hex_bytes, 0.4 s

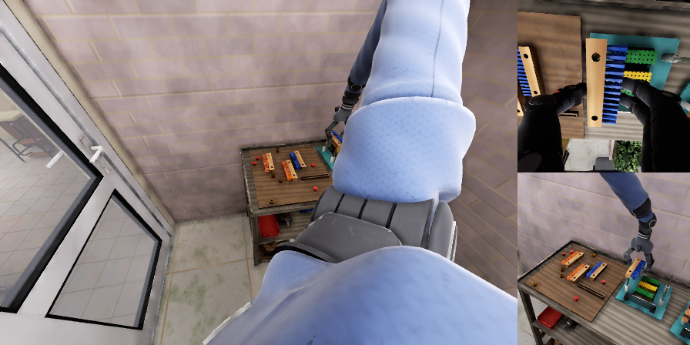R 460 580 878, 0 100 0, 99 0 17, 51, tips 0 -37 176, 15 36 178, -15 36 178. Base. Head -46 44. Camera 735, 0 71 71, 100 0 0

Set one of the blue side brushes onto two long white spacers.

7FF7FCA848017F47E4C3A800800800800800800800800800800800800800800
